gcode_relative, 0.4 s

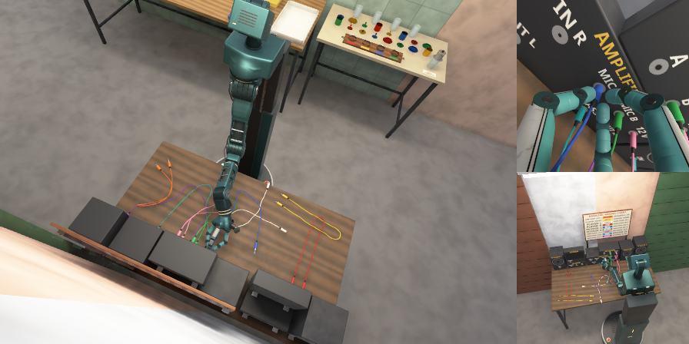R 649 122 116, 95 -4 -30, 11 -88 47, 14, tips 0 -20 151, 11 7 150, -12 7 151. Base. Camera 869 305 1374, -47 -10 -88, -39 91 11

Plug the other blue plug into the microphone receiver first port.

G91 G1 X-56.4 Y24.1 Z20.6 A0.0 B0.0 C0.0 S20.4
M100 (thumb) 0.0 0.5 1.2
M100 (index) 3.4 2.1 2.2
M100 (middle) -4.4 2.1 1.1
